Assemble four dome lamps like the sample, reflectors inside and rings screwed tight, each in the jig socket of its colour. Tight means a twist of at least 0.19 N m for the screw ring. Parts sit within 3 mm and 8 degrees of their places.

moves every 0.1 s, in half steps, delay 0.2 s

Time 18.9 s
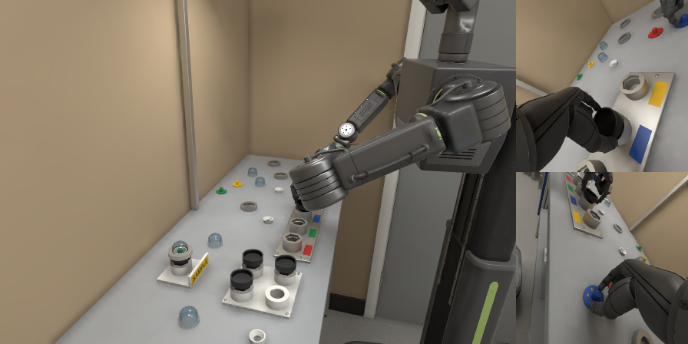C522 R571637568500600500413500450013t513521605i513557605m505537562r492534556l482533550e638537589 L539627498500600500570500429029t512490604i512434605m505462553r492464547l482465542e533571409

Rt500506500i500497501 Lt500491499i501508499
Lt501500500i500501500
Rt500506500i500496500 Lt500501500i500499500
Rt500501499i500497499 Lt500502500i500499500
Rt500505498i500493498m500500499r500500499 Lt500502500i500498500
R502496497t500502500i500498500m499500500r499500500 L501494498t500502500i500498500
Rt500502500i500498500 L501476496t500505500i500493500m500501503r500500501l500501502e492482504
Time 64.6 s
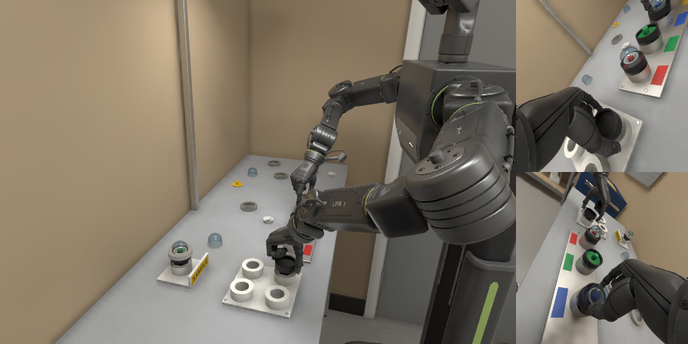C522 R540623498500600500429500429020t513517605i513561605m506538552r492536547l482535543e583557581 L520627422500600500571500429039t513496604i512426606m505464562r492466555l482467550e563546345

Rt501508499i501492499 Lt500495500i501505500
R502498501t499500500i500499500 Lt500489500i501510500
Rt500499500i500501500 Lt499489500i500511500
R503500500t500498500i500501500 Lt500490500i500511500
R503498500t500498500i500502500 Lt500498500i500504500
R503494500t500497500i500502500 L503494500t501492499i501509499m500500498r500500498l500500498
R502474501t500496500i500505500m500499504r500500502l500500502 L503476500t501486498i502514497m500500497l501500498
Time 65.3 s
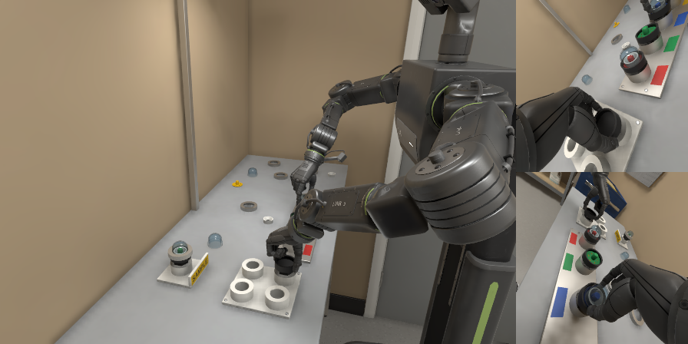C522 R540623498500600500429500429023t513515605i513563606m506538552r492536547l482535543e583557582 L520627422500600500571500429029t512490605i512432606m505464562r492466555l482467550e563546345

R499456504t500497500i500503500m500498506r500499503l500499503 L503452502t501485498r500500497
R481444526502504501500m500499507r500498504l501497504 L504424511t501483498i502516497m500500497l501500498
R458448551502506501500m500500505r500499505l500499504e514454515 L510408527m500500497r500500498
R429466582500510500500m500500504e521452518 L520406564r500500498l500500498
R412486602500512500500l500500502e519462514 L528416603m500500497r500500498l500500498
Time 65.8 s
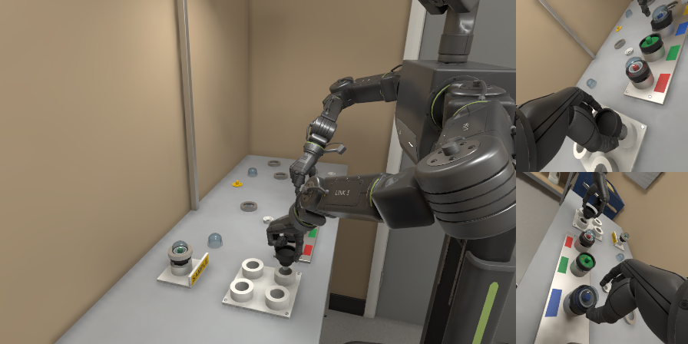C522 R538615500500600500428500430028t513511605i513567606m506536559r492534551l482533546e584554583 L520618423500600500571500429029t513490605i513434605m505464559r492466553l483467547e565544344

R403504615500514500500r500500502e513474510 L535434631
R400514618499514502500l500500501e505486504 L538448643m500500497r500500498l500500498
R400522618499514502500m500500501l500500501e494494498 L541460647
R403526617500514503500e483502493 L542468648
R403532617502514501500e469508485 L544476649m500499499r500499498l500499499e397506655
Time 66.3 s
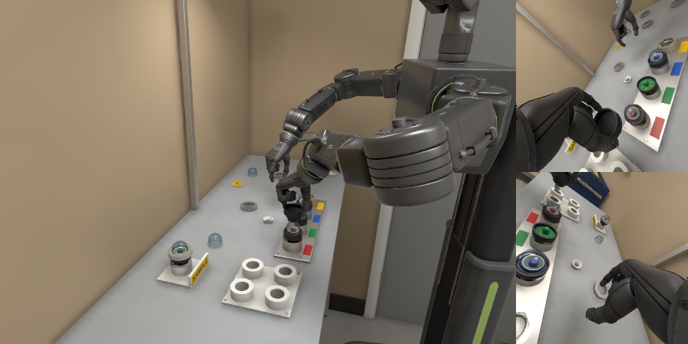C522 R518614523501600500422500437028t513511605i513567606m506536562r492534555l482533549e587546586 L526602446500600499571499429029t513490605i513434605m506464554r492467550l482467545e551540354

R404534616502514501500 L544484649e416510667
R409536607502512501500 L545490651e433500672
R415536599502512501500 L545500651e450474682
R427536585503510502500 L544510649r499499499l500499499e470468685
R439534572503510502500 L543522647
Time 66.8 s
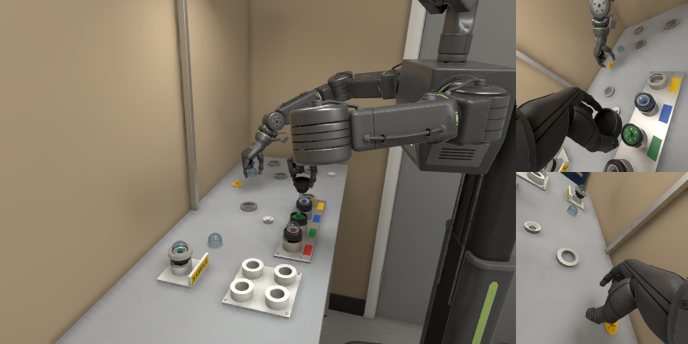C522 R496622548501600499417500445028t513511605i513567606m506536562r492534555l482533550e581548583 L535598479500600499571499429029t513490605i513434605m506463553r492466548l482466544e529541388

R452530554 L540534634
R463526540502506501500 L536544619
R477520525 L529554596e525582591
R488514513 L522560574e529600561
L516560549e529602534
